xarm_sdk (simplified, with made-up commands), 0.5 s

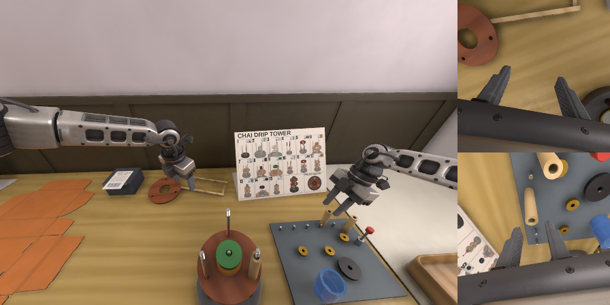R 524 -249 118, -14 31 -94, -91 -42 0, 34. L 483 260 163, 14 0 -99, -35 -94 -5, 67. Base. Camera 127 19 550, 82 18 -54, 21 -98 0
right.set_servo_cartesian([523.6, -249.4, 118.1, 179.8, 19.8, -65.5])
right.set_gripper_position(263)
left.set_servo_cartesian([482.8, 259.9, 162.9, -177.2, -7.8, -20.9])
left.set_gripper_position(514)
base.move(0.0, 0.0, 0.0)

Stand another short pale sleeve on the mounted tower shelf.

right.set_servo_cartesian([523.8, -249.0, 74.6, 179.9, 19.7, -65.5])
left.set_servo_cartesian([482.8, 259.8, 162.9, -177.2, -7.7, -20.9])
base.move(-0.3, 0.0, 0.0)
